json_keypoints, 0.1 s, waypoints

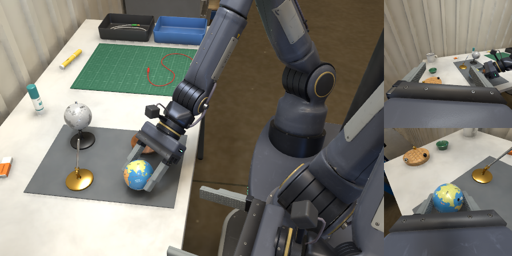R 437 161 34, 41 71 -58, 87 -50 0, 69. L 264 355 214, 98 -16 -7, -17 -98 -13, 110. Camera 211 610 646, 16 -71 -68, -98 -22 0
{"right": {"points": [388.3, 76.4, 103.5, 399.0, 183.1, 33.9, 475.8, 138.8, 34.1]}, "left": {"points": [145.6, 374.3, 222.8, 252.6, 291.3, 206.0, 274.7, 418.3, 222.6]}}

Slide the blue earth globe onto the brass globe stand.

{"right": {"points": [396.2, 76.8, 140.2, 424.1, 173.0, 62.9, 489.9, 128.5, 72.6]}, "left": {"points": [144.5, 373.5, 223.5, 251.5, 290.5, 206.8, 273.6, 417.6, 223.5]}}
